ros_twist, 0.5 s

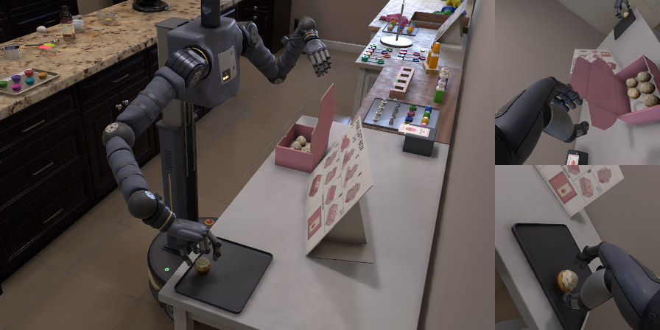R 399 -682 53, 33 -8 -94, 82 52 24, 55, tips 15 12 124, 24 82 126, 6 82 125, -10 40 66, -21 39 60. L 398 237 277, 47 -20 -86, -32 87 -38, 32, tips 15 -23 124, 21 -70 125, 4 -71 125, -12 -71 121, -28 -73 109. Base. Camera 929 -1557 964, -36 78 -52, 90 43 3

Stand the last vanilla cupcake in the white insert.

right_twist: {linear: {x: 0.002, y: 0.003, z: -0.036}, angular: {x: 0.01, y: 0.00, z: 0.00}}
right_gripper: {position: 0.037}
right_thumb: {thumb_x: 0.001, thumb_y: 0.019, thumb_z: 0.000}
right_index: {index_x: 0.002, index_y: -0.015, index_z: 0.000}
right_middle: {middle_x: 0.000, middle_y: -0.017, middle_z: 0.000}
right_ring: {ring_x: 0.000, ring_y: 0.001, ring_z: -0.003}
right_little: {little_x: -0.001, little_y: 0.000, little_z: -0.003}
left_twist: {linear: {x: 0.000, y: 0.000, z: 0.000}, angular: {x: 0.00, y: 0.00, z: 0.00}}
left_gripper: {position: 0.032}
left_thumb: {thumb_x: 0.000, thumb_y: 0.000, thumb_z: 0.000}
left_index: {index_x: 0.000, index_y: 0.000, index_z: 0.000}
left_middle: {middle_x: 0.000, middle_y: 0.000, middle_z: 0.000}
left_ring: {ring_x: 0.000, ring_y: 0.000, ring_z: 0.000}
left_little: {little_x: 0.000, little_y: 0.000, little_z: 0.000}
cmd_vel: {linear: {x: 0.000, y: 0.000}, angular: {z: 0.000}}
